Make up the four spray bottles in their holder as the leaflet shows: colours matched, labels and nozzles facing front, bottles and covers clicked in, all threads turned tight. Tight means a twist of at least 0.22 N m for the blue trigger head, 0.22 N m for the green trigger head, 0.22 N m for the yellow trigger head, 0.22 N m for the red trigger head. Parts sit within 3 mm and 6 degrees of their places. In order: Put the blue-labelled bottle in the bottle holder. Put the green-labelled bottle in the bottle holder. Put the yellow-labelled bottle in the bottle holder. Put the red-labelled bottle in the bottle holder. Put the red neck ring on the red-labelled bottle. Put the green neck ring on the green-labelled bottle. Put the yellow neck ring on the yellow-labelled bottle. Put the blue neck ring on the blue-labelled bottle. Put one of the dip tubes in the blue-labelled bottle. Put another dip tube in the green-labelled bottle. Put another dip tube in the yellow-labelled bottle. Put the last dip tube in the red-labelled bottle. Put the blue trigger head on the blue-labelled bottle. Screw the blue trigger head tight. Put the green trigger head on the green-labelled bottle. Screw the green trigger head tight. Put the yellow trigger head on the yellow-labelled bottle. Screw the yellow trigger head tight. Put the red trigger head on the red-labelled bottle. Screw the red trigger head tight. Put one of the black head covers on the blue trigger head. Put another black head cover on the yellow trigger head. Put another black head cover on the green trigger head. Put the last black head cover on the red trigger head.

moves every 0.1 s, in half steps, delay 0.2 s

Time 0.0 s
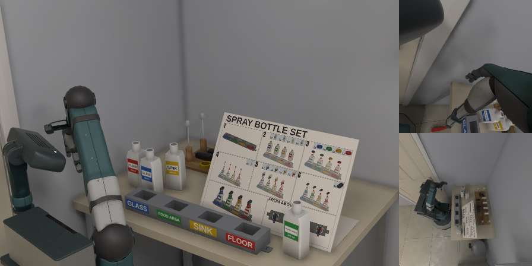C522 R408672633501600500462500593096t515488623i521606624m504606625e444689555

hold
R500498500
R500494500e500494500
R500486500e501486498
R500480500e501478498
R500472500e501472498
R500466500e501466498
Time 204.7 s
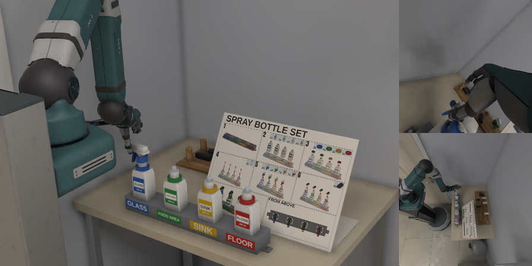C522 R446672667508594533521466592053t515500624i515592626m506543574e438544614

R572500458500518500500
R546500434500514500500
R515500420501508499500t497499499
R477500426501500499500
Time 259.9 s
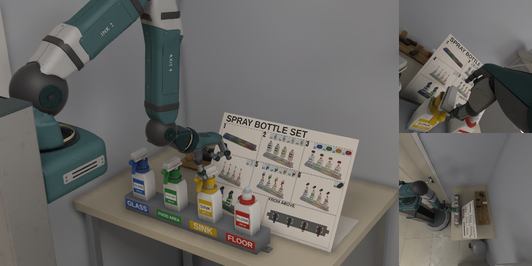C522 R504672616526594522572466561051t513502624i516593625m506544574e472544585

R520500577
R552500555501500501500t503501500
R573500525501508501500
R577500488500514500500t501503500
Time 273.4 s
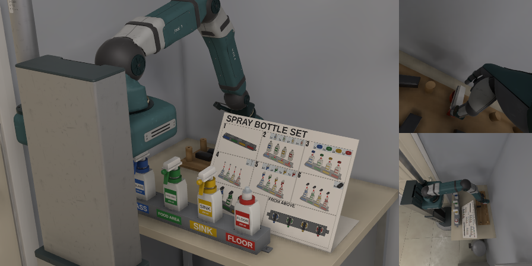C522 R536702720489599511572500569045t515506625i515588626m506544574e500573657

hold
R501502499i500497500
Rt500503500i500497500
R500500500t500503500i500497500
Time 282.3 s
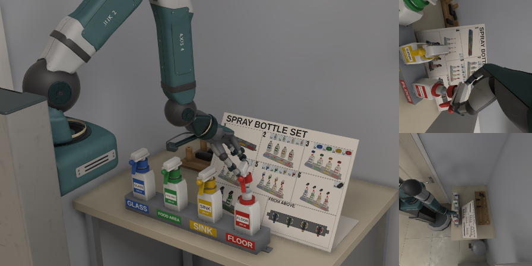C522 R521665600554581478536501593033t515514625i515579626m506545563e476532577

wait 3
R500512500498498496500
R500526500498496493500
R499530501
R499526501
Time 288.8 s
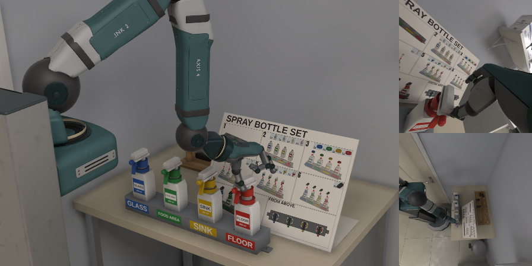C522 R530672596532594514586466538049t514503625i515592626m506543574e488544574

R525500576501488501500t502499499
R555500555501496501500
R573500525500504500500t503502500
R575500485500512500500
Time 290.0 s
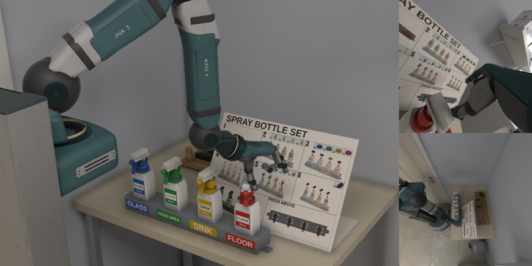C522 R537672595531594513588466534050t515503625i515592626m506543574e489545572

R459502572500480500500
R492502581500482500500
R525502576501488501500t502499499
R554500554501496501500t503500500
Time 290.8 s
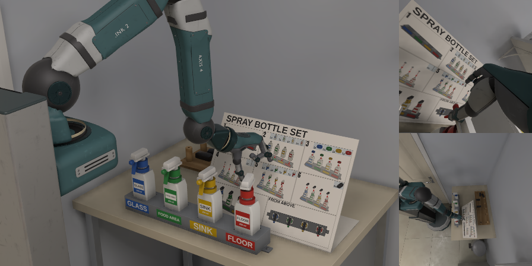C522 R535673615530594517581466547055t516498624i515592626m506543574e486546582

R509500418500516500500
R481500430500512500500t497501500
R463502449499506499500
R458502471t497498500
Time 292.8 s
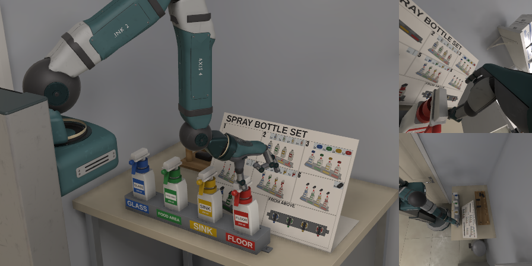C522 R535670595532594513587466536056t524497624i515592626m506543574e488543572

R493490557500488500500t491504501
R497498538t488505501
R498500514t488504501
hold
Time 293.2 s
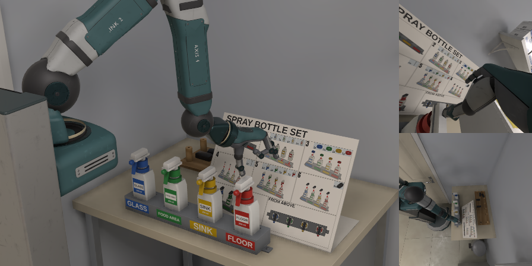C522 R534665603531594515585465541056t528497624i515592626m506543574e483538574

R499498501500500500500
hold
hold
hold
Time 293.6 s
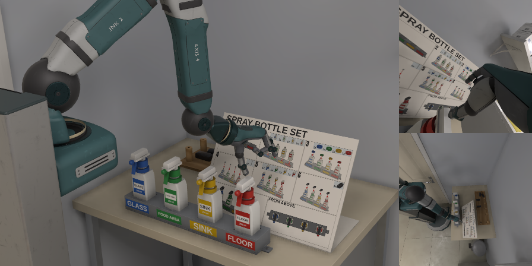C522 R534665605531594515584465541052t516501625i515592626m506543574e483538575

Rt499500500
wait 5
R500510500
R500518500
R500520500
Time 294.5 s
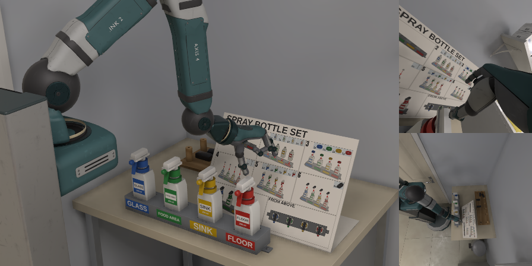C522 R534664605531594515584466541052t515501625i515592626m506543574e482538575

R501518501
R501518501
R501522501
R503524500500500500500
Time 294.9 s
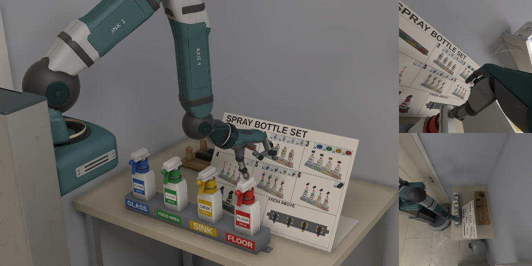C522 R534667605531594515584466541051t515502625i515592626m506543574e484540576

R504524501
Rt501496500
R504520501t501495499
R503516500t501494499
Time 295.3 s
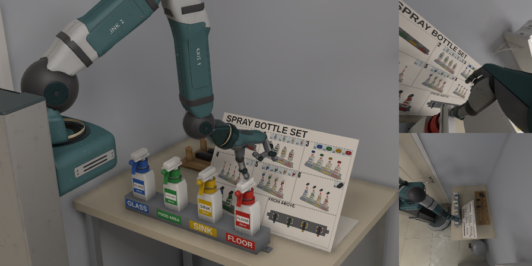C522 R534668605529595515585467541049t515504625i515592626m506543574e484541576

R501508499
R500500500t501494500
R499490499t501494500
R499482499t501494500
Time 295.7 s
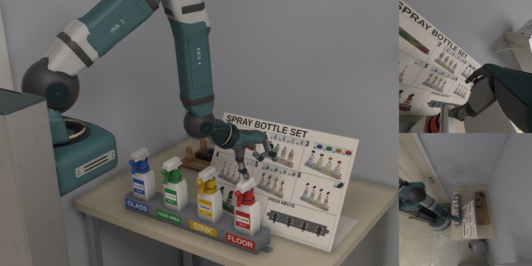C522 R534668605529595514585468542050t515503624i515592626m506543574e484540576

R501476499t500499500
R501484499t500503500
R500494500
Rt500503500
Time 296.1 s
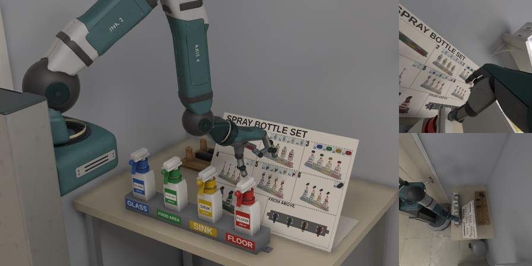C522 R534665605530594515584466541056t515497624i515592626m506543574e482538575

hold
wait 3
R486492517493490502500t500504500i500498500
R467486540483480503500t500508501i500494501m500500498
R442486569478466506500t500503500i500499500m500501500
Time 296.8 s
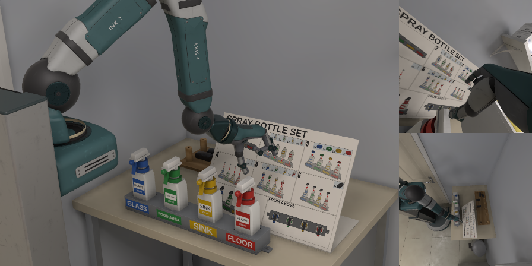C522 R534664605531594515584466541052t515501624i515592626m506543574e482537575

R423492590475458506500t500498500m500500501
R414502603473452505500m500500501
R409510607473450505500
R407518610470448505500
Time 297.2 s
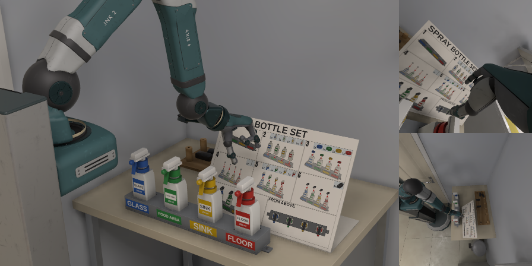C522 R523662617525597507574476563047t516505624i515590626m506544574e474532580

R405526611470448505500
R405536609470448505500
R407542607469448504500
R408550606469448504500
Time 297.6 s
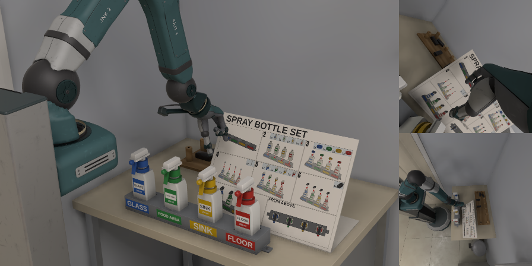C522 R508665636522598496550492586050t516503624i515591626m506544574e464532591

R408554603469448504500
R412560598469450504500
R419560591473456502500
R431554575479464502500
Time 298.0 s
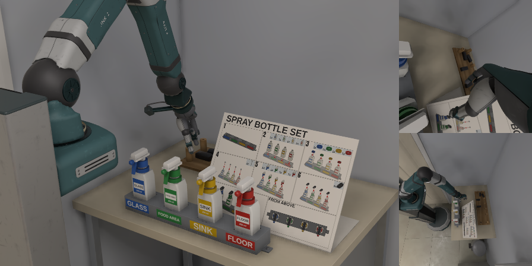C522 R488675659524595481510518598050t515503624i515591626m506544574e457541606

R445544558484474502500
R463530539490482502500
R477520525494490500500
R488510513
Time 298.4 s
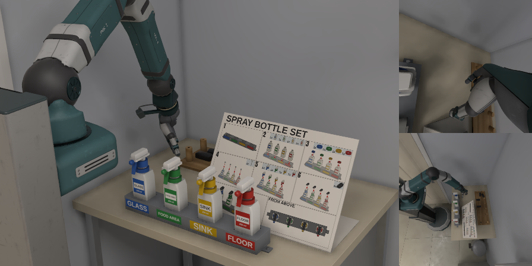C522 R475687675528591471483534592050t515503624i515591626m506544574e451555618

R494504503500498500500
hold
hold
B501500500
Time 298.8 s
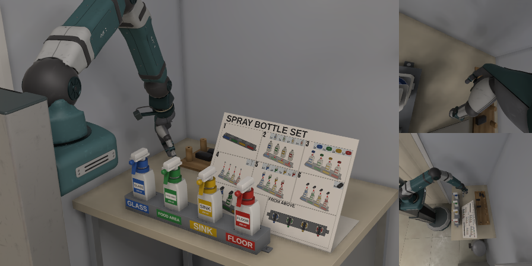C522 R472689678530591470479537591050t515503624i515591626m506544574e449559620

B507500500
B520500500
B535500500
B547500499
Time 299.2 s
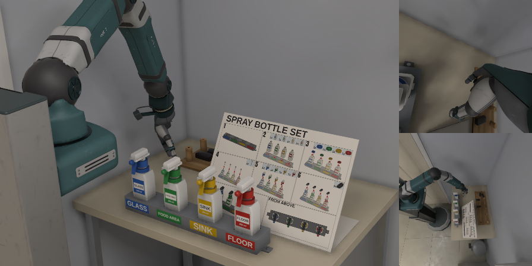C522 R472689679530591471479537591050t515503624i515591626m506544574e450559621

B555500499
B560500499
B562500500
B559500500
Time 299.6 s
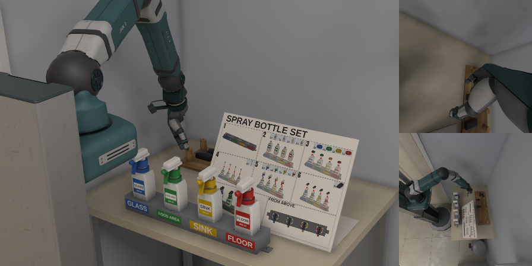C522 R483689694530591470479537591050t515503624i515591626m506544574e460559636

B552500500
R499498499 B542500499
B530500500
B515500500
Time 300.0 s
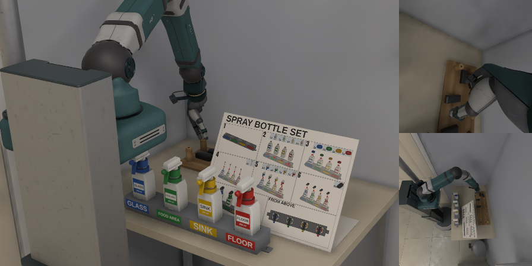C522 R496690712530591470479537591050t515503624i515591626m506544574e475559655

hold
hold
hold
hold
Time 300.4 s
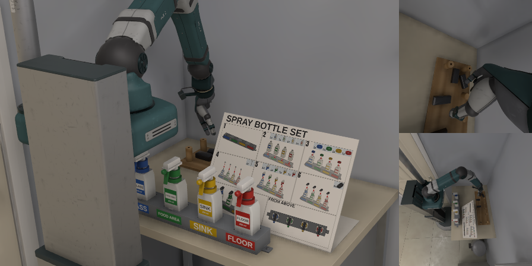C522 R503689720530591470479537591050t515503624i515591626m506544574e479559662

R491506516500496500500
R475512529501494499500
R463526542501490499500
R462542549501488499500
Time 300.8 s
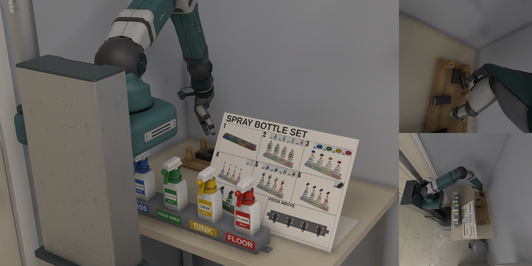C522 R502690721530591471478537590050t515502624i515591626m506544574e479559662

R466546545497490500500
R473542535496492502500
R481530520
R492522509500498500500
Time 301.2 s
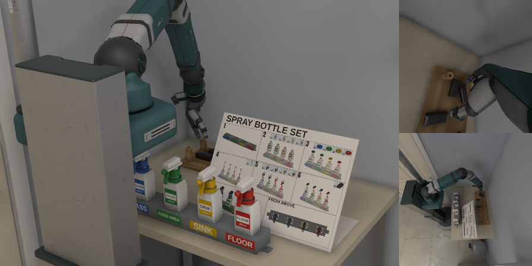C522 R495697731532591472471537588050t515502624i515591626m506544574e475569667

R497512503
hold
R497500500500500500500
hold
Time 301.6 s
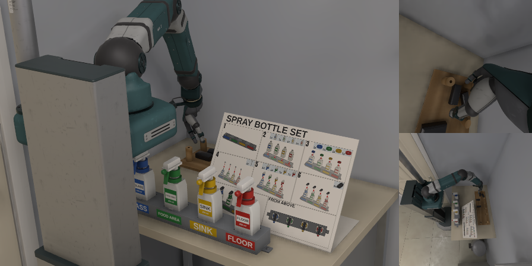C522 R493702733533590472469538587050t515502624i515591626m506544574e474576669

hold
hold
R500514500
R500528500
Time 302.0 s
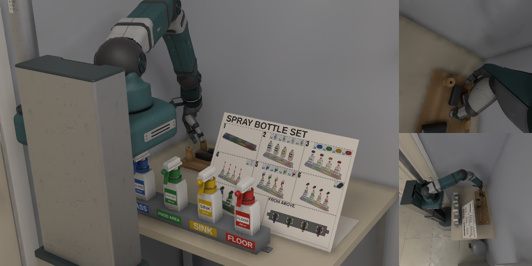C522 R492702734533590472469538587050t515502624i515591626m506544574e473576669

R499534499
R499532499
R499526499500498500500
R500522500
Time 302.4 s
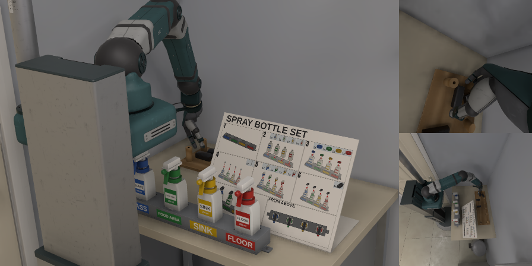C522 R492707733533590472469538587050t515502624i515591626m506544574e473580670

R501514501
R503510497
R512504487500504500500
R521500475500506500500
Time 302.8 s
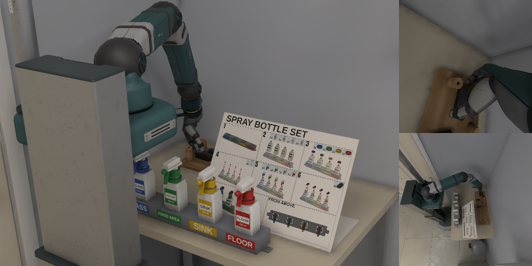C522 R492712733533590472469539587050t515502624i515591626m506544574e474584670

R525498474500506500500
R521500478500504500500
R512500487
hold
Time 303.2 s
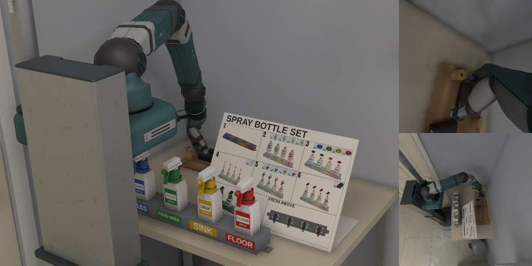C522 R496712729532590471472539588050t515502624i515591626m506544574e476582669

R499496501
R496492504
R496476504
R500462500503502500500
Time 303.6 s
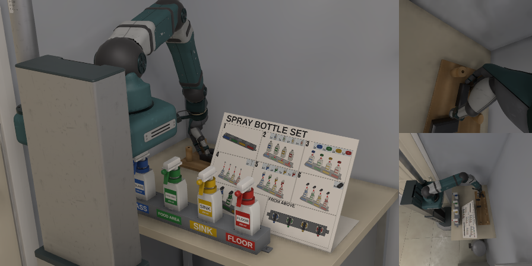C522 R497711728532590471472539588050t515502624i515591626m506544574e477581669

R511452488513514501500
R522452480526528502500
R538462492541540503500
R550472511551548507500
